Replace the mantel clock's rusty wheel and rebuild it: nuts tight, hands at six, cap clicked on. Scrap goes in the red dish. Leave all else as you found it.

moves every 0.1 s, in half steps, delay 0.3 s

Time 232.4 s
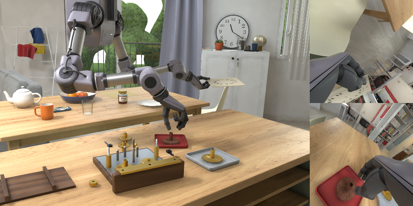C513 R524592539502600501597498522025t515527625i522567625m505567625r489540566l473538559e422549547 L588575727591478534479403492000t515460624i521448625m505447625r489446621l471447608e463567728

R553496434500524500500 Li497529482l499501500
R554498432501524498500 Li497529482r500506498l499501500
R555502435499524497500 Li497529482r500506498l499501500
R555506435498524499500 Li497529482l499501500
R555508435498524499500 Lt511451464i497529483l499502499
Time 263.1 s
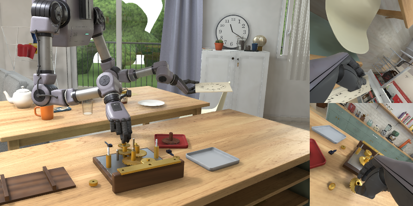C513 R474599519506600498543495410016t515531625i522561625m505563625r489540566l473537559e386570572 L565575688594478524478403494000t515460624i521448625m505447625r489446621l471447608e441567702

Rt500500499i500501500m500494500 Lr500507497l499502500
Rt500505498i500498499m500498499 Li497529483r500507497l499502499
Rt501511496i500496498m500497497r500501498l500500498 Ll499502499
Rt501512496i500495498r500500497 Ll499502499
Rt501510497m500496498r500500497l500500497 Li497529482r500506497l498501500
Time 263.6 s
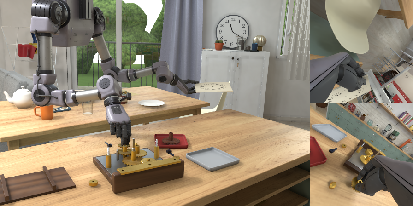C513 R474601519506600498543495410009t515534625i521558625m505557626r489540566l473537559e386570572 L565575688594478524478403494000t515460624i521448625m505447625r489446621l471447608e441567702

Ri500494498r500500497 Li497529482r500506497l498501500
Rr500500497l500500498 Li497529482r500506497l498501500
Rr500500497l500500498 Li497529482l498501500
R500492500t501510497r500501497l500500498 Ll498501500
R500482500r500501497l500501498 Lr500506498l498501500
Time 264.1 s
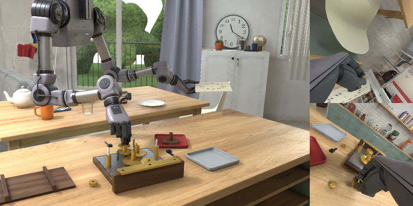C513 R474601519506600498543495410006t515536624i521558625m505557625r489540562l473538556e385570572 L565575688594478524478403494000t515460624i521448625m505447625r489446621l471447608e441567702

R500464487m500495498l500501498 Lr500506498l499502499
R499446472500502500500t502511497i499493498r500501498l500501498 Ll499502499
R498432446500504500500t502512497l500501498 Lr500507497l498502499
R495434424499506502500t502513496i499492497m500494497r500501499 Ll498501500
R494446409499506502500r500501499l500501499 Li497529482l498500500
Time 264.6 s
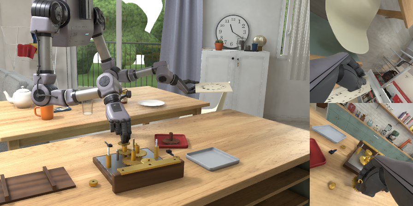C513 R474597518506600498543495410006t515536624i521558625m505557625r488541557l473538553e386570568 L565575688594478524478403494000t515460624i521448625m505447625r489446621l471447608e441567703

R492456404500508500500l500501499 Li497529482r500506497l498501500
R492468404500508500500 Ll498501500
R492482408499506502500 Lr500506497l498501500
R496500435499504502500 Ll498501500
R498516465 Ll498501500
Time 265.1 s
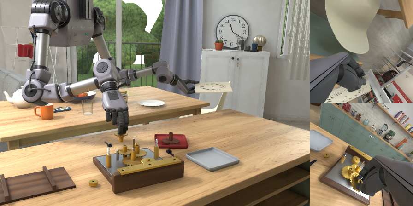C513 R472583497505600497538495408006t515536624i521558625m505557625r488543556l472540551e385560541 L565575688594478524478403494000t515460624i521448625m505447625r489446621l471446608e441567703

R500520489500502500500 Ll499502500
Ll499502500
Ll499502499
Lr500506498l499502499
Lr500506498l499502499
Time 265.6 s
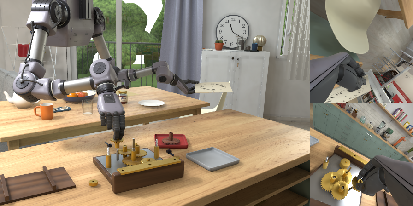C513 R471584486504600497536496407006t515536624i521558625m505557625r488543556l472540551e384556535 L565575688594478524479403494000t515460624i521448625m505447625r489446621l471446608e441567703

Li497529482r500506498l498501500
Li497529482r500506497l498501500
R502500501 Li497529482l498501500
Li497529482l498501500
Li497529482l498501500
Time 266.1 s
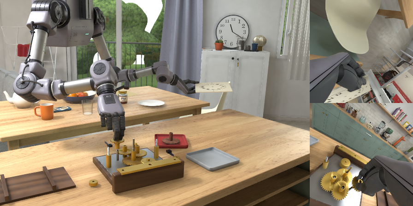C513 R471584486504600497536496407006t515536624i521558625m505557625r488543556l472540551e384556535 L565575688594478524478403494000t515460624i521448625m505447625r489446621l471447608e441567702

Li497529482r500506498l498502500
Lr500506498l499502499
Ll499502499
R500502500 Ll499502499
R500504500502500501500 Li497529482l498501500
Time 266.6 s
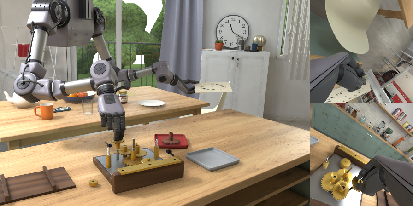C513 R472584486504600497536496407006t515536624i521558625m505557625r488543556l472540551e384556536 L565575688594478524478403494000t515460624i521448625m505447625r489446621l471446608e441567702

R500508500 Li497529482l498500500
R503510499 Li497529482l498501500
R502512501 Lr500507497l498501500
R502510501 Lr500507497l498501500
R500510500 Lr500507497l498501500
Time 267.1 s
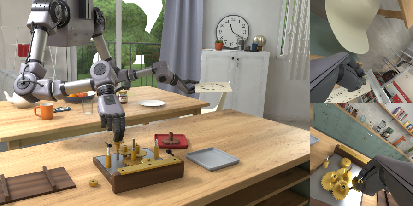C513 R471585486504600498535497407006t515536624i521558625m505557625r488543556l472540551e384556536 L565575688594478524478403494000t515460624i521448625m505447625r489446621l470446608e441567702

R500510500 Lr500507497l499502500
R500512500 Lr500507497l499502500
R500512500 Lr500507497l499502499
R500512500 Lr500507497l499502499
R500512500 Ll499502499
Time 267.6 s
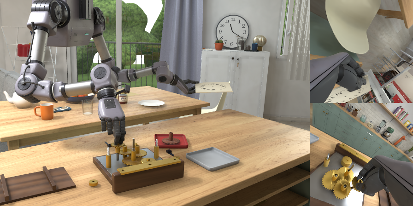C513 R472588486504600498536497407006t515536624i521558625m505557625r488543556l472540551e385557537 L565575688594478524478403494000t515460624i521448625m505447625r489446621l471446608e441567702

R500512500 Li497529482r500506497l498501500
R500512500 Li497529482l498500500
R500510500 Li497529482r500506497l498501500
R500510500 Li497529482l498501500
R501510498 Ll498501500
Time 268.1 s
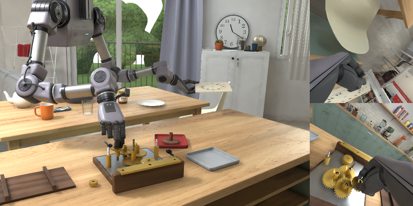C513 R472591486504600498536497407006t515536624i521558625m505557625r488543556l472540551e385558539 L565575688594478524478403494000t515460624i521448625m505447625r489446621l471447608e441567702

R501510498 Li497529482r500506498l499501500
R502506501 Li497529482r500506498l499501500
Ll499502500
Lr500507497l499502499
Lr500507497l499502499
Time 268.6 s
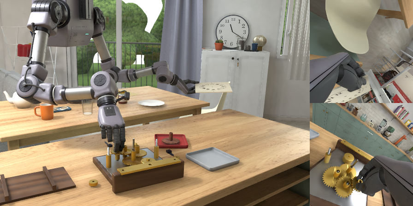C513 R472594486504600498536497407006t515536624i521558625m505557625r488543556l472540551e385559540 L565575688594478524478403494000t515460624i521448625m505447625r489446621l470446608e441567702

Rt502508497i500495498m500497498 Li497529482r500507497l499502499
Rt500502500i500499500m500499500 Li497529482r500506497l498501500
Rt500499500i500501500m500501500 Li497529482r500506497l498500500
Li497529482r500506497l498501500
Ri500501500m500501500 Li497529482l498501500
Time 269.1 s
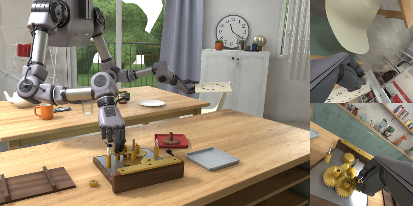C513 R472594486504600498536497407006t515536624i521558625m505557625r488543556l472540551e385559540 L565575688594478524478403494000t515460624i521448625m505447625r489446621l471447607e441567702

Rt500499500i500501500m500501500 Li497529482l499501500
Rt500497500i500504500m500504500 Li497529482r500506498l499501500
Rt500492500i501507500m500509500r500498504l500499503 Li497529482r500506498l499501500
R500494500t500490500i501510500m500511500r500499505l500499504 Li497529482l499502500
R501476498t500489500i501511500m500511500r500499505l500499505 Lr500507497l499502499
